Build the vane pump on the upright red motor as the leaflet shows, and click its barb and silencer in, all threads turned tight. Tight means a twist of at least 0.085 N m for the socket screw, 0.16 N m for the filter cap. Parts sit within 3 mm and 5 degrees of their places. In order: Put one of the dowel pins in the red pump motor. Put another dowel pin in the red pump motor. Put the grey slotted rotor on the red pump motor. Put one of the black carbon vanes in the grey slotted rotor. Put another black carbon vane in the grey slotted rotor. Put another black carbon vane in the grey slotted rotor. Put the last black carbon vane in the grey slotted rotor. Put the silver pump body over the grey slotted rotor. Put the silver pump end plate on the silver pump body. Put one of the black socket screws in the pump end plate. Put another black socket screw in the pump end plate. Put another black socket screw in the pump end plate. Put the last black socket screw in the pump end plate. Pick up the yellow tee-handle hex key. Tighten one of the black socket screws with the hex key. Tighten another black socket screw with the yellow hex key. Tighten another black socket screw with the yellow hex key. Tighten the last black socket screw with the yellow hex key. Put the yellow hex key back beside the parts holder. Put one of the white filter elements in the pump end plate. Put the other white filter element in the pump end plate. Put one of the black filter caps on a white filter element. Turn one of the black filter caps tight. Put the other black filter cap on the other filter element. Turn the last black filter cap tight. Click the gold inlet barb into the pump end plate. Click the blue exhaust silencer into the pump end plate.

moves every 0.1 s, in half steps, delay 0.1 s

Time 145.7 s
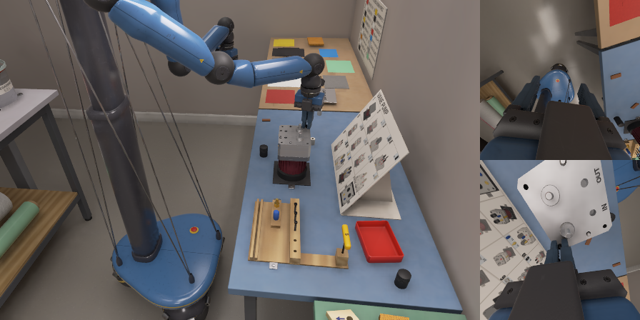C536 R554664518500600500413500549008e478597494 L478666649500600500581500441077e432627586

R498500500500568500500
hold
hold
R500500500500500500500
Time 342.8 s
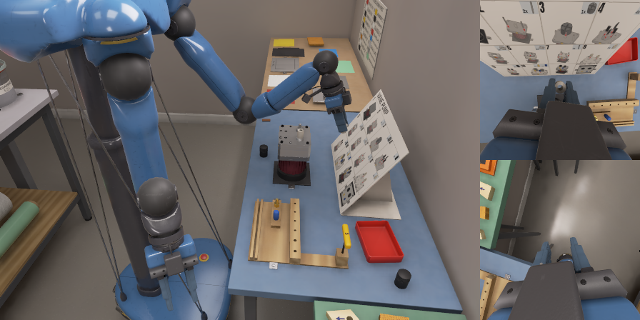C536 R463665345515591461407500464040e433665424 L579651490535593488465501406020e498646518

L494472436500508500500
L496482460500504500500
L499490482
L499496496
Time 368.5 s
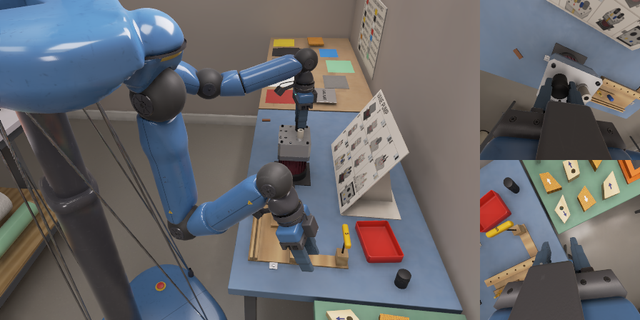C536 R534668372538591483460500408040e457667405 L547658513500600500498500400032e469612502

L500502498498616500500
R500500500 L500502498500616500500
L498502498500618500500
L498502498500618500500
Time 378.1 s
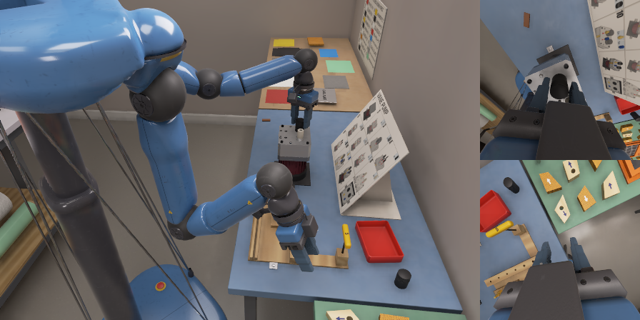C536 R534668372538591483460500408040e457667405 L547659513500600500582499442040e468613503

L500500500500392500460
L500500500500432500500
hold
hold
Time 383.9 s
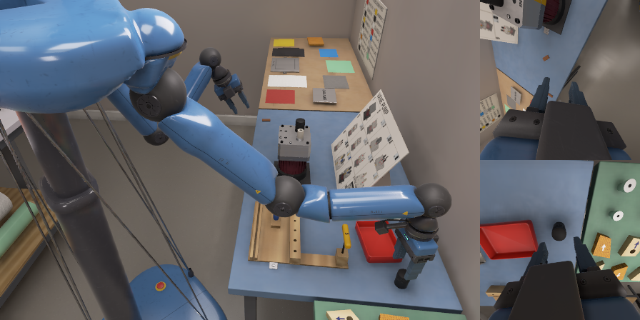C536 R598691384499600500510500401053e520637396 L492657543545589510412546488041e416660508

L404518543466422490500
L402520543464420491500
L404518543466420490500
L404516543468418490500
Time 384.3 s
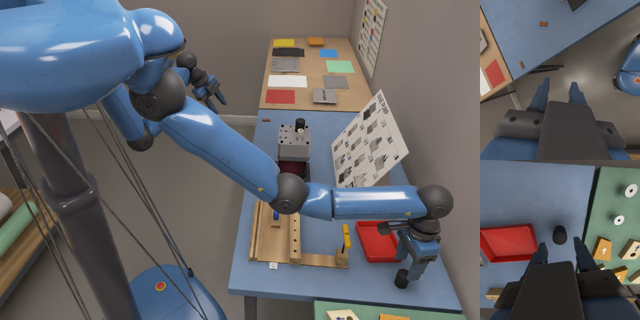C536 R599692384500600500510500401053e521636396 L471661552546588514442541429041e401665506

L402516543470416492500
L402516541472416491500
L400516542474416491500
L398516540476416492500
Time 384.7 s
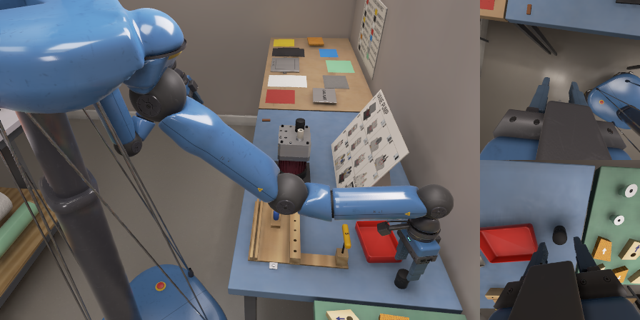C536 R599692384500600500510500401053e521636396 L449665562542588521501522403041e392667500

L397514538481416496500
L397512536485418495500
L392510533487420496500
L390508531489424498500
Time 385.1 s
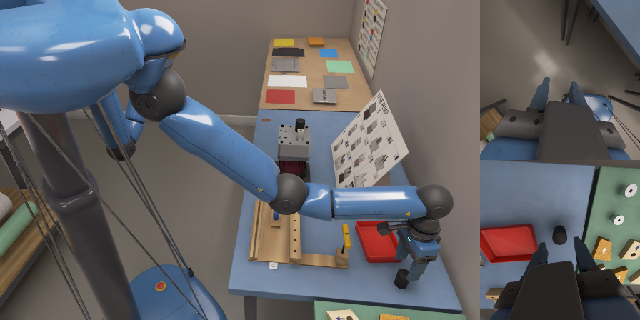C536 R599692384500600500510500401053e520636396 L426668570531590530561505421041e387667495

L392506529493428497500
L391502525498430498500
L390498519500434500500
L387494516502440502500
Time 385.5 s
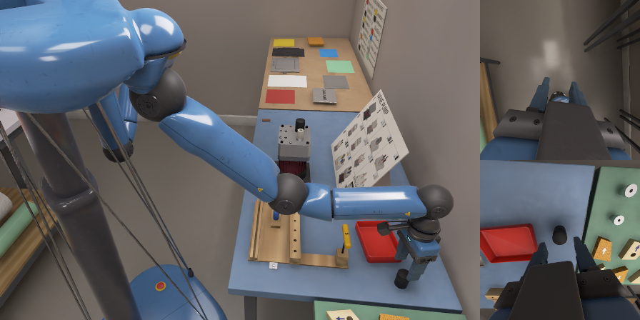C536 R599692384500600500510500401053e520636396 L402669576514591538594499466041e386667494

L390488511505446503500
L397484506505454503500
L417486502504466501500
L443490499502478502500
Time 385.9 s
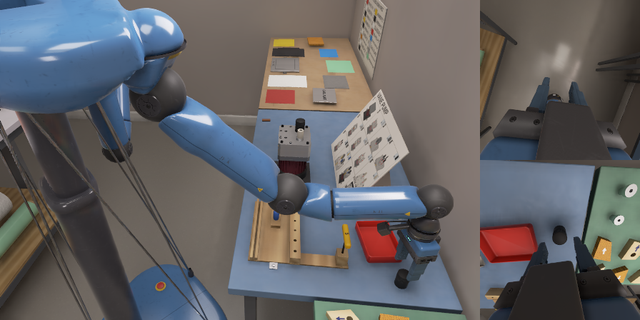C536 R599692384500600500510500401053e520636396 L378667578497590543600499507041e385667494

L467494500500488502500
hold
L498500500
L500500500500500502500
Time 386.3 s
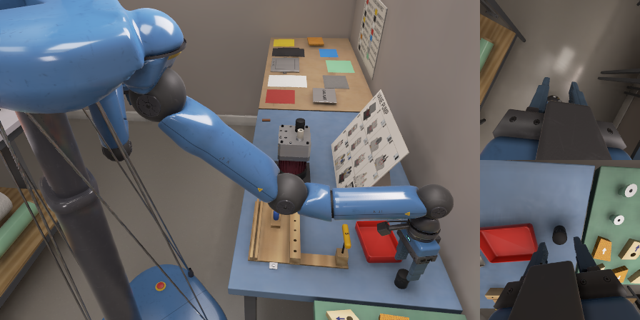C536 R599692384500600500510500401053e520636396 L370665578492590543598499518041e385667495

hold
hold
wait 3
R502500500
hold
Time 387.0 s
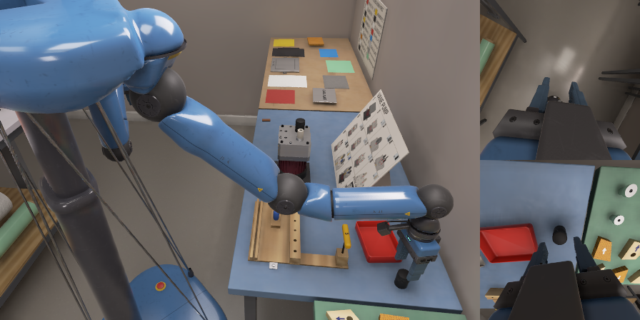C536 R599692384500600500510500401053e520637396 L370665578492590543598500519041e385667495

hold
hold
R500510500
R500524500
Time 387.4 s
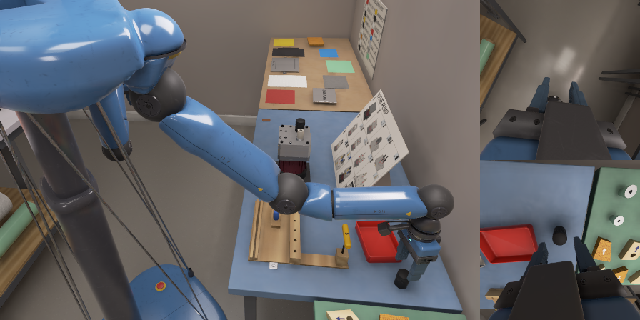C536 R600692384500600500510500401053e521636396 L370665578492590543598500518041e385667495

R500536500
R502540500
R502536500
R500528500
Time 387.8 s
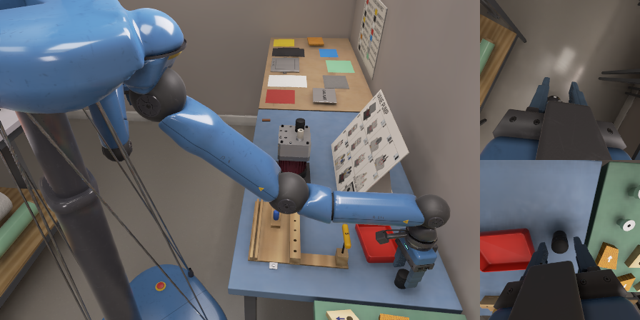C536 R600700384500600500510500401053e521636396 L370665578492590543598500518041e385667495

R500514500
hold
hold
R500500500500500500460
R500500500500500500460
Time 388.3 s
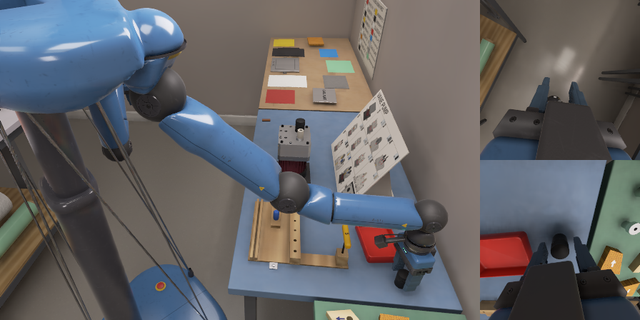C536 R600703384500600500510500401053e522635396 L370665578492590543598500518041e385667495

R500498500500500500460
hold
R498500500500500500460
R500500500500500500466
R500500500
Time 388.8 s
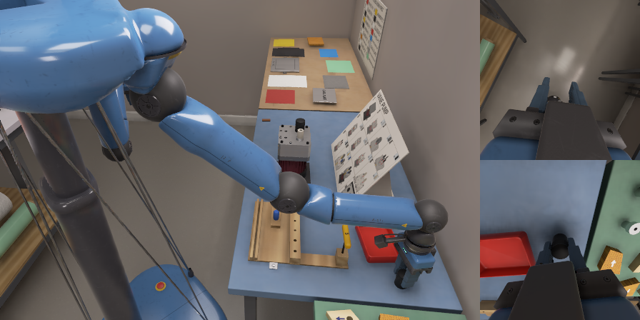C536 R600703384500600500510500401032e521635396 L370665578492590543598500518041e385667495

hold
hold
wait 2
R500482500500496500500
R497462507500494500500
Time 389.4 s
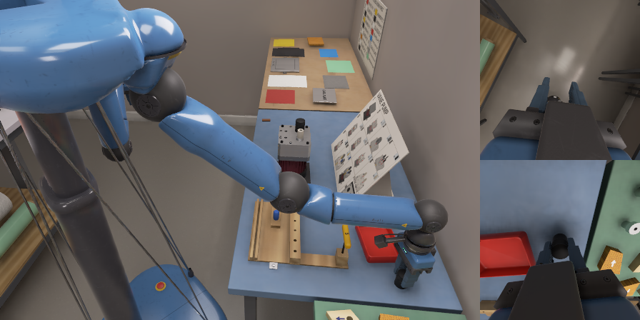C536 R600703384500600500510500401032e522635396 L370665578492590543598500518041e385667495

R490450524498484502500
R482448546496472503500
R478450567494462503500
R473454581493452505500
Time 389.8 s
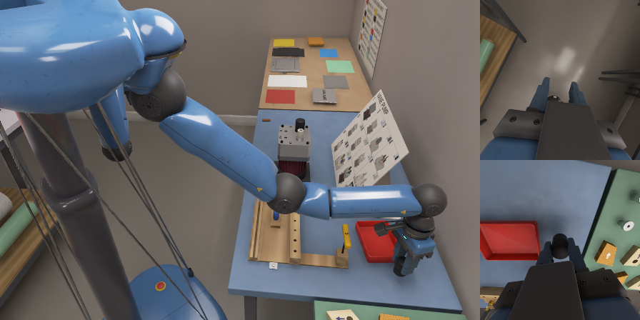C536 R598693389500600499523499403032e519638399 L370665578492590543598500519041e385667495

R470458587491446504500
R468464590491442504500
R470468589490436502500
R472468589490432500500
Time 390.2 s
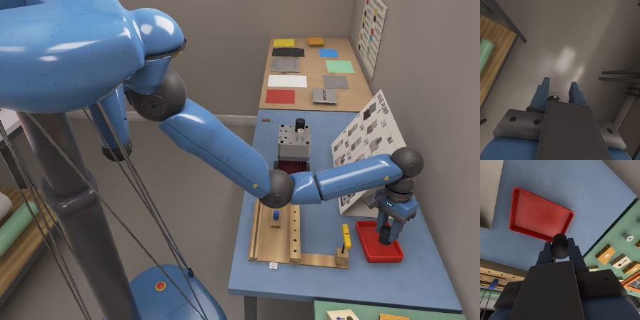C536 R592684408499600491560493420032e514643410 L370665578492590543598500519041e385667495

R472468589489430496500
R475466590490426490500
R473468593490424490500
R473466593488424490500
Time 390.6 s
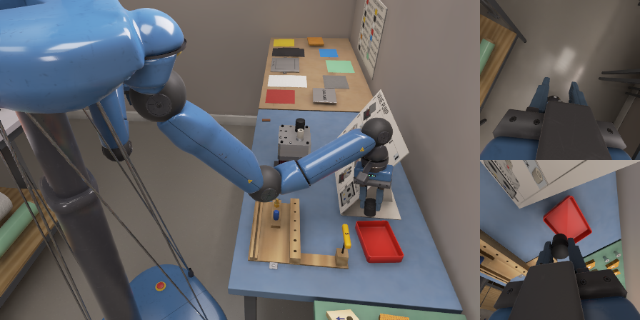C536 R586676428510598485592485464032e507648420 L370665578492590543598500519041e385667495

R475464590488424492500
R473464593491424494500
R473464593493424493500
R473462593493424493500
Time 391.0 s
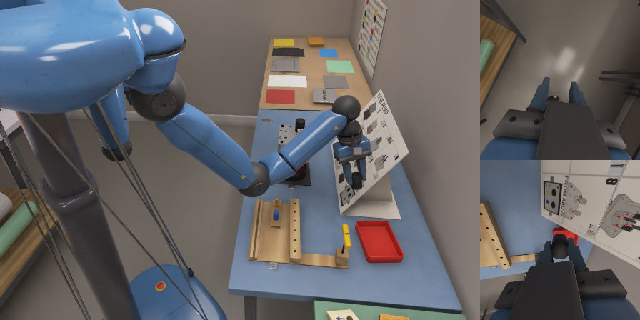C536 R580668449526596487595478523032e501651428 L370665578492590543598500519041e385667495

R473458595495426493500
R473456595498428490500
R471454593502432489500
R471450591504436489500
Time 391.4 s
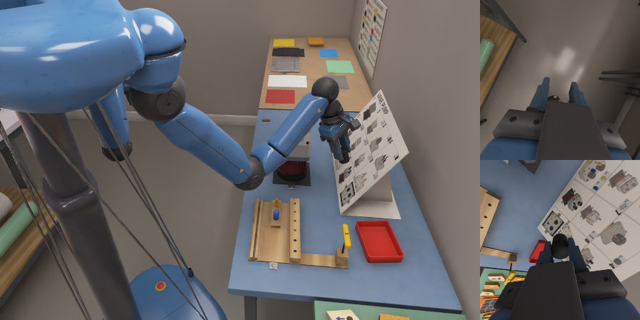C536 R573659470536593501565475572032e497651435 L370665578492590543598500518041e385667495

R470448589504442491500
R470448587505446493500
R471448581503452495500
R473450572503462495500
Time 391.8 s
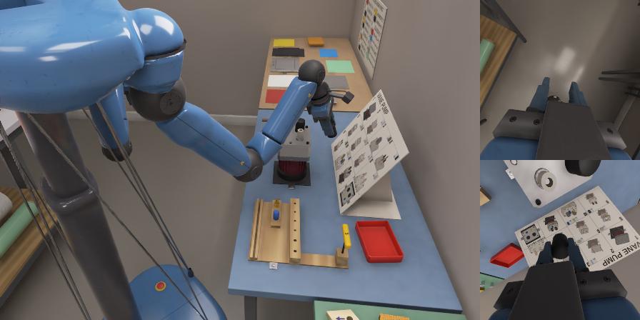C536 R567648491538590520524469592032e497648442 L370665578492590543598500518041e385667495

R480462555504474497500
R486474535504484499500
R493486516
hold
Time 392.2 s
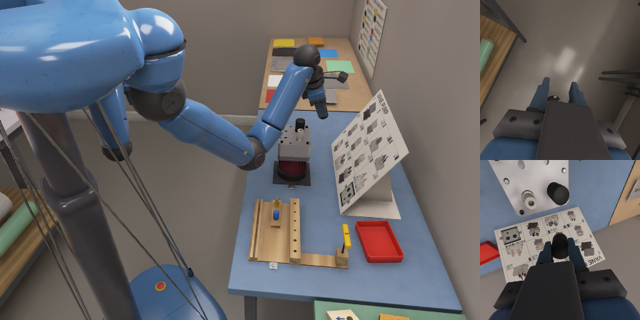C536 R562639503534589530503467594032e499643448 L370665578492590543598500518041e385667495

R500500500500500500500
hold
hold
B496496500
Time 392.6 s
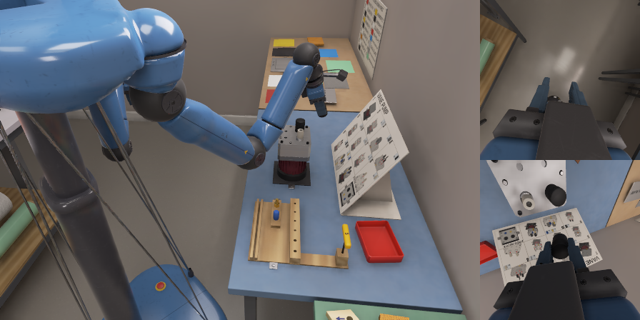C536 R562639504534589531502467594032e499643448 L370665578492590543598500518041e385667495

B488488499
B480479498
B473472498
B469467498
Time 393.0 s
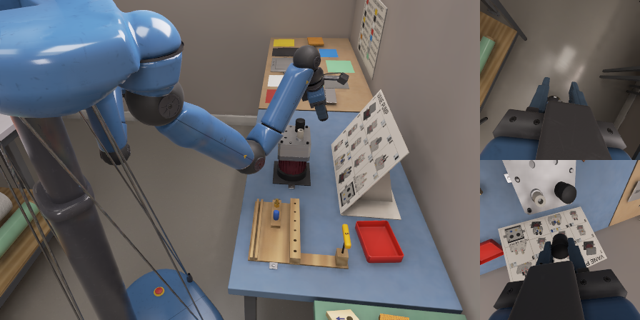C536 R561639496534589530503467595032e499643441 L369666570492590543598500518041e384667489

B467465498
B468466498
B471470498
B477475498
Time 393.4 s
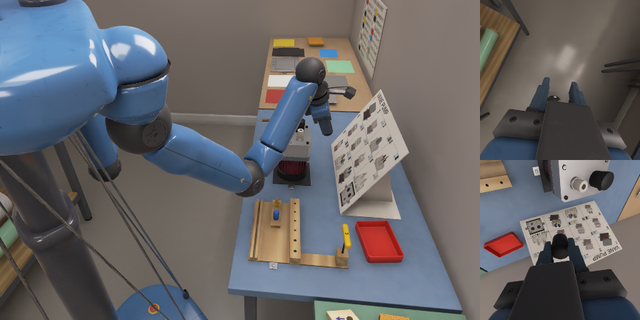C536 R560639472534589531503466594032e497643420 L368665547492590544598500517041e383667468

B483482498
B491490499
hold
hold
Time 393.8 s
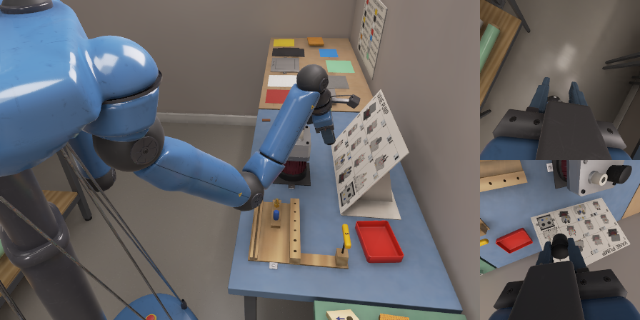C536 R559638461535589531504466594032e496643407 L368665538492590544599500517041e382667456

hold
hold
hold
hold
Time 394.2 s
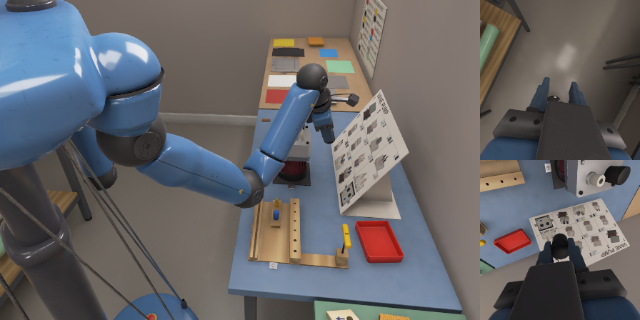C536 R559639464534589530504467594032e496643408 L368666540492590543599500517041e382667457

hold
hold
hold
hold
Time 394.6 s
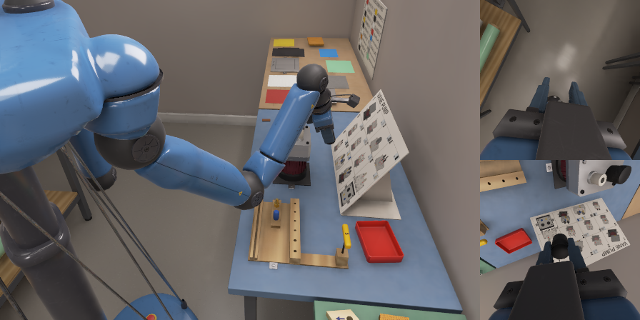C536 R559639462534589530504467594032e496643408 L368665539492590543599500517041e382667456

R499504515498494502500
R498512531495486505500
R496518552488474511500
R491522569482462514500
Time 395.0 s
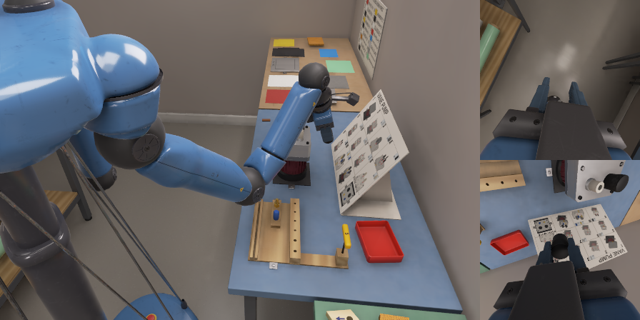C536 R559641468529591529497470595032e497641410 L368665539492590543599500517041e382667456

R483522581477450517500
R473518583471442518500
R462510579470440514500
R457504573471444510500
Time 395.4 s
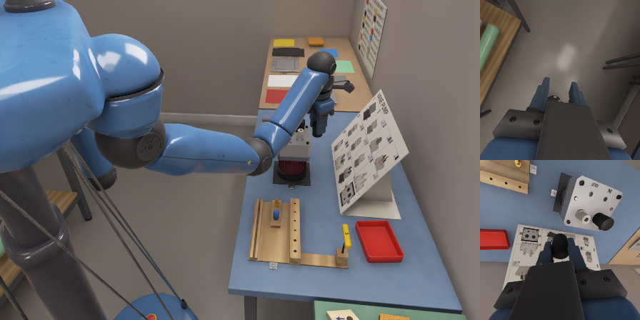C536 R554646485507598517462487592032e501627421 L368665539492590543599500517041e382667456

R459502563475456507500
R464504548482468503500
R475508529490482500500
R489510514496492499500
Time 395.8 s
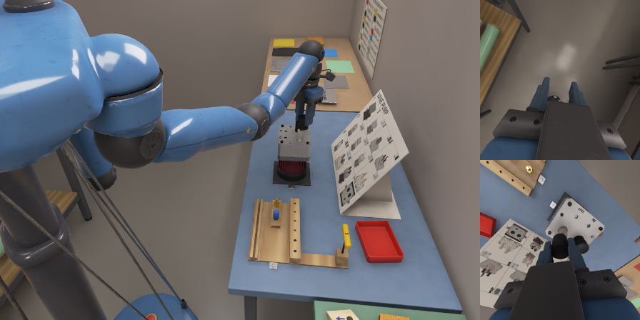C536 R546647498500600501436499577032e500610435 L368665539492590543599500517041e382667456

R497508505
hold
R500500500
hold
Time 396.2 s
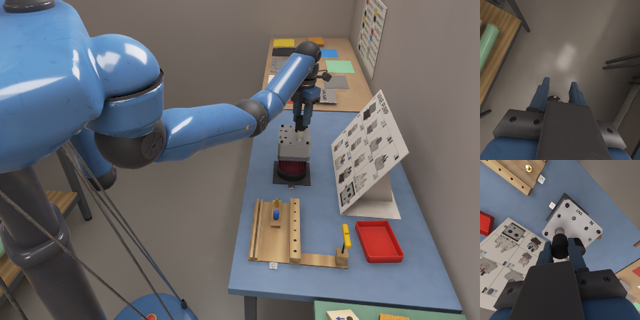C536 R545648499500600500435500576032e499608436 L368665539492590543599500517041e382667456

hold
R500502498
R499504496500498500500
hold
R500500498
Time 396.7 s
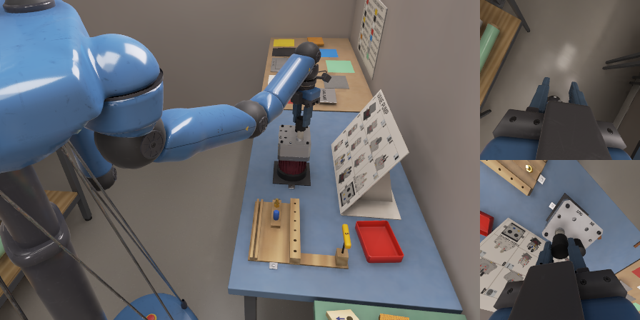C536 R545649499500600500434500575032e499609436 L368665539492590543599500517041e382667456

hold
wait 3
R500500498
hold
hold
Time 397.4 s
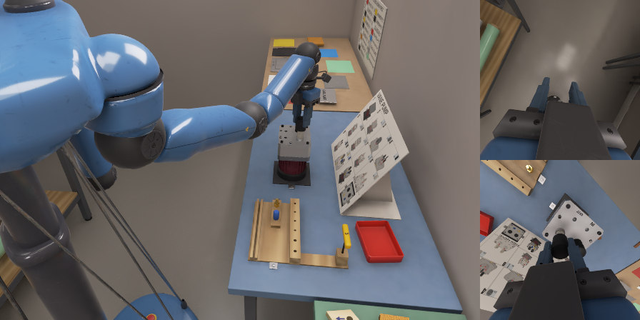C536 R545649499500600500434500575032e499609436 L368665539492590543599500517041e382667456

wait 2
R500502498500502500500
R500506498
R500508500
R498508500
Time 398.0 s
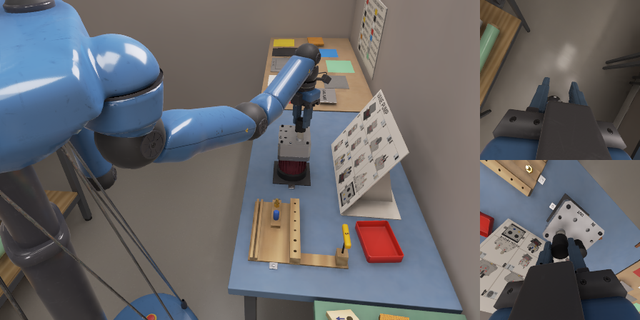C536 R545650498500600500435500576032e499610436 L368665539492590543599500517041e382667456

R498508500
R500506500
hold
hold
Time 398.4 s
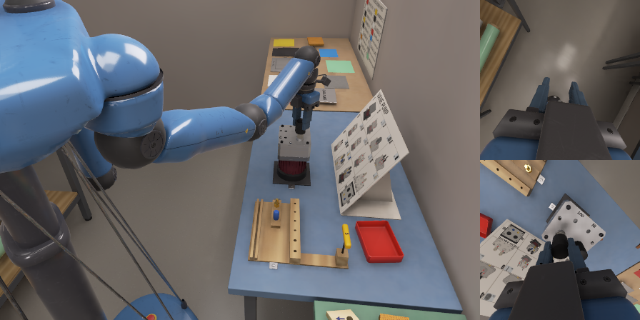C536 R545652499500600500435500576032e499610435 L368665539492590543599500517041e382667456

hold
R500506500
R500516500
R500520500
R500520500
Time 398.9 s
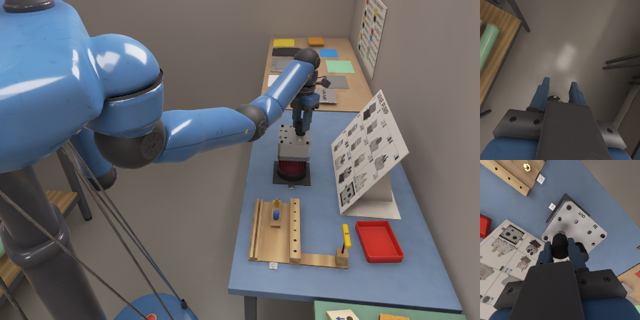C536 R545654499500600500435500576032e499611435 L368665539492590543599500517041e382667456

R500516498
R498510498
R500508500
R500506500
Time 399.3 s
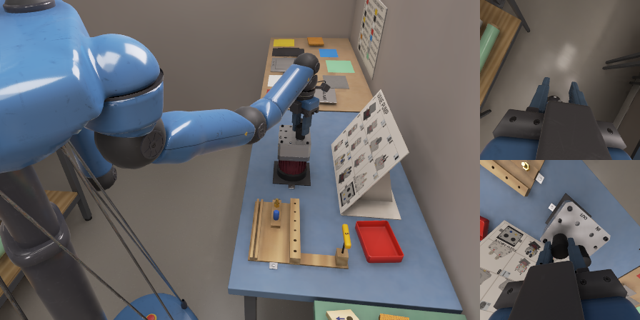C536 R545657499500600500435500576032e498612435 L368665539492590543599500517041e382667456

R500504500
hold
hold
R500502498500550500500
R500502498500600500500
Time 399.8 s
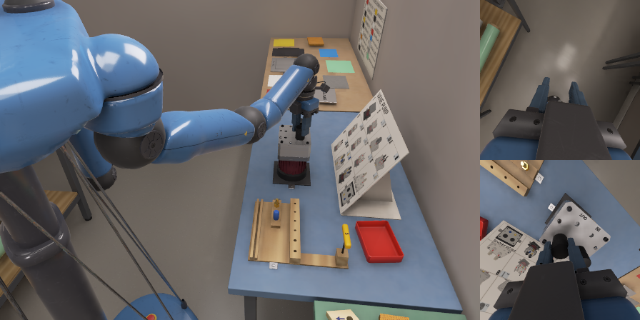C536 R545658499500600500435500576032e498612435 L368665539492590543599500517041e382667456

R500502498500614500500
R500502498500616500500
R500502498500618500500
R500502498500618500500
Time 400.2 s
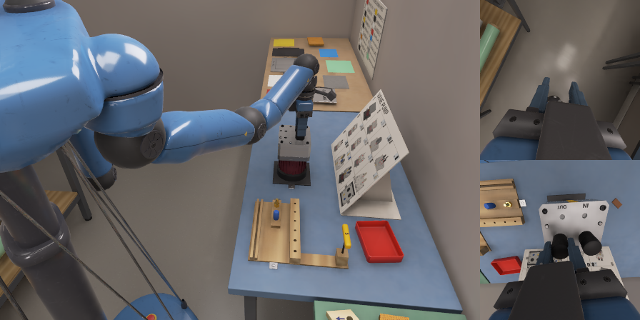C536 R545658499500600500511500599032e498613435 L368665539492590543599500517041e382667456

R500502500500616500500
R500502500500616500500
R500502498500618500500
R500502498500618500500
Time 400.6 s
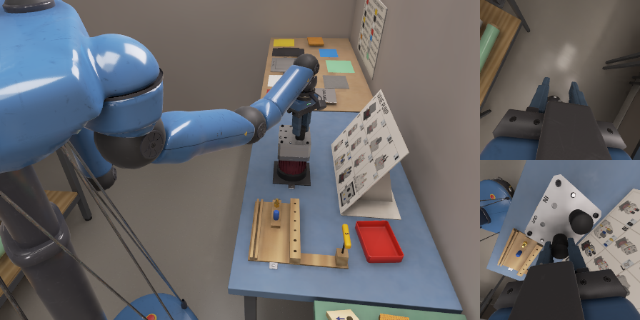C536 R545658499500600500584500554032e498612435 L368665539492590543599500517041e382667456

R500502498500616500500
R500502498500616500500
R500502498500616500500
R500502500500616500500
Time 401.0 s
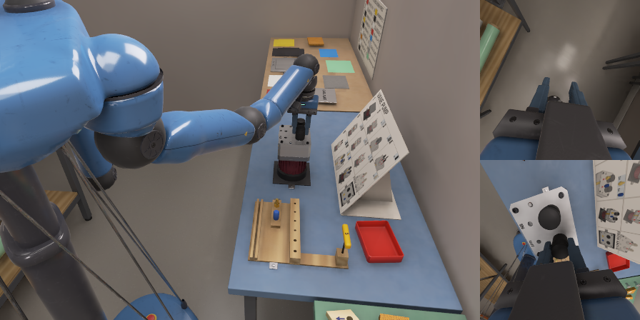C536 R545658499500600500594500467032e498612435 L368665539492590543599500517041e382667456

R500502500500618500500
R500502498500618500500
R500502498500616500500
R500502498500616500500
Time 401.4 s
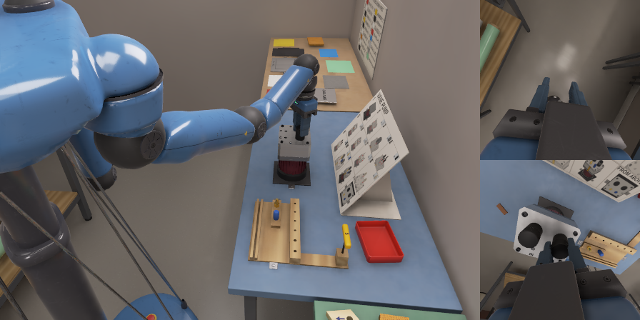C536 R545658499500600500533500406032e498612435 L368665539492590543599500517041e382667456

R500502498500616500500
R500502498500616500500
R500502500500618500500
R500502500500616500500
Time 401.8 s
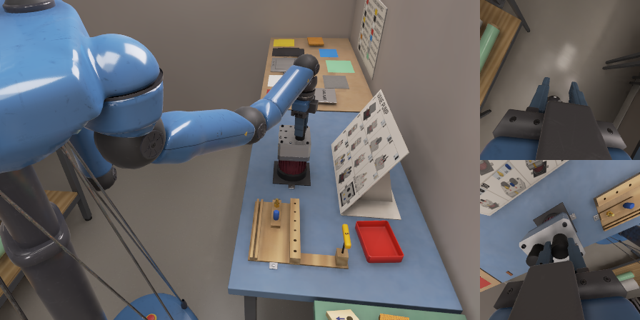C536 R545658499500600500447500415032e498612435 L368665539492590543599500517041e382667456

R500502498500616500500
R500502498500616500500
R500502498500618500500
R500502498500610500500
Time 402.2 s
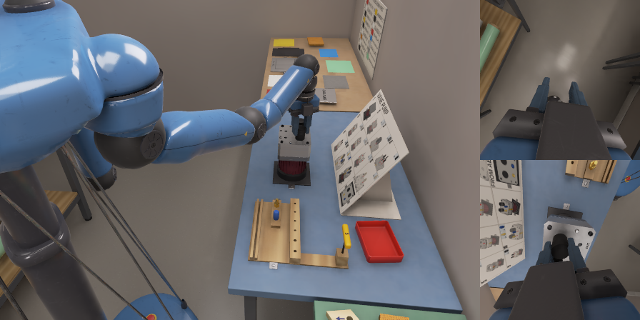C536 R545658499500600500401500488032e498612435 L368665539492590543599500517041e382667456

R500502498500566500500
R500502498500522500500
hold
hold
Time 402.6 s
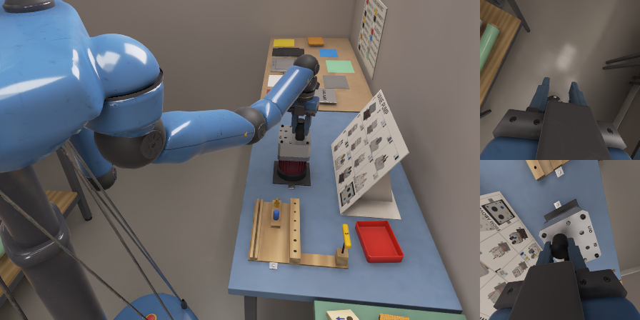C536 R545658499500600500408500540032e498613435 L368665539492590543599500517041e382667456

R500502498500500500510
R500502498500500500509
hold
R500502498500498500500
hold
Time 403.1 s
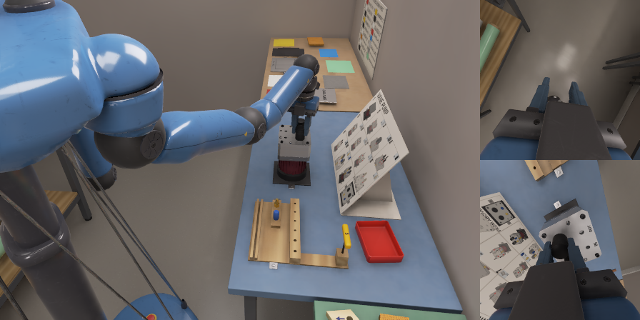C536 R545658499500600500409500541032e498613435 L368665539492590543599500517041e382667456

R502498500
R502496502500492500500
R500498502500450500500
R498498500500406500500
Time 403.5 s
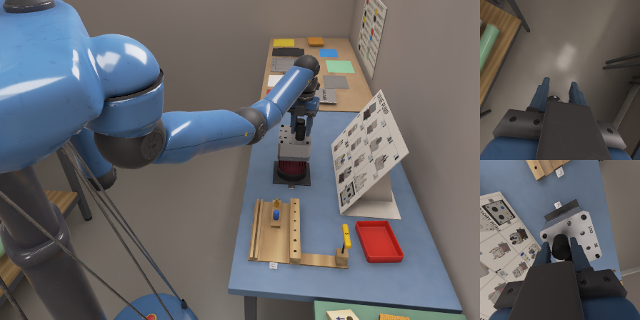C536 R545658498500600500407500538041e498612435 L368665539492590543599500517041e382667456

R498498500500386500500
R500498500500382500500
R500498500500384500500
R500500500500384500500
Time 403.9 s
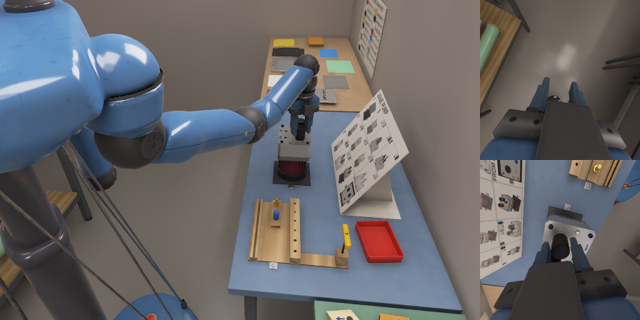C536 R545658499500600500409500459041e498612435 L368665539492590543599500517041e382667456

R500500500500384500500
R500500498500384500500
R500500498500384500500
R500500500500384502500
